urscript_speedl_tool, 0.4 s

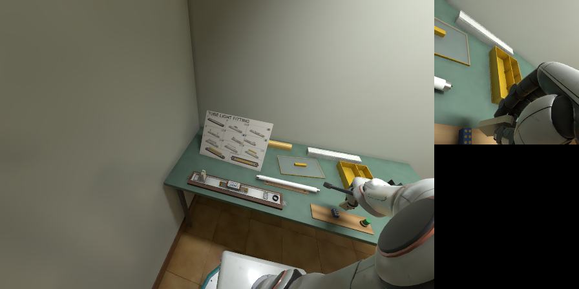R 576 620 315, 23 97 -3, 67 -14 73, 7, tips 22 53 176, 34 81 178, 11 81 178, -14 60 80, -31 59 72. Base. Camera 752, 0 67 75, 100 0 0

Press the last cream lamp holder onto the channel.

speedl(in_tool([0.113, -0.031, -0.029, -0.24, 0.19, -0.65]), a=5)
rq_move(255)
set_thumb([0.000, 0.000, 0.000])
set_index([0.000, 0.000, 0.000])
set_middle([0.000, 0.000, 0.000])
set_ring([0.001, 0.004, -0.002])
set_little([0.000, 0.000, 0.000])
set_base([0.000, 0.000, 0.000])
